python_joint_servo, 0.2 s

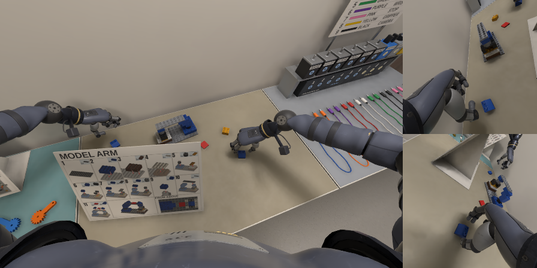R joints 58 49 -90 91 104 -45 -67, 457 -170 44, 0 0 -100, -2 100 0, 46, tips 15 16 124, 23 77 126, 7 78 125, -10 40 66, -21 39 60. L joints 65 72 -95 84 119 -33 -56, 508 404 95, 0 0 -100, -71 70 0, 22, tips 16 -21 106, 17 -73 108, 6 -44 74, -10 -40 66, -21 -39 60. Torso joints 834. Base. Head 2 57. Camera 120 2 691, 54 2 -84, 3 -100 0
right.servo_j([1.004, 0.862, -1.565, 1.581, 1.815, -0.783, -1.161])
right.gripper.move(0.046)
right.move_thumb(0.015, 0.016, 0.124)
right.move_index(0.023, 0.077, 0.126)
right.move_middle(0.007, 0.078, 0.125)
right.move_ring(-0.010, 0.040, 0.066)
right.move_little(-0.021, 0.039, 0.060)
left.servo_j([1.132, 1.261, -1.650, 1.471, 2.081, -0.578, -0.969])
left.gripper.move(0.022)
left.move_thumb(0.016, -0.021, 0.106)
left.move_index(0.017, -0.073, 0.108)
left.move_middle(0.006, -0.044, 0.074)
left.move_ring(-0.010, -0.040, 0.066)
left.move_little(-0.021, -0.039, 0.060)
torso.move(0.834)
base.move(0.000, 0.000, 0.000)
head.move(0.029, 0.999)

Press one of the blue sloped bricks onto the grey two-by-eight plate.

right.servo_j([0.979, 0.840, -1.570, 1.540, 1.824, -0.765, -1.197])
right.move_middle(0.006, 0.077, 0.125)
left.move_thumb(0.017, -0.021, 0.107)
left.move_little(-0.021, -0.040, 0.059)
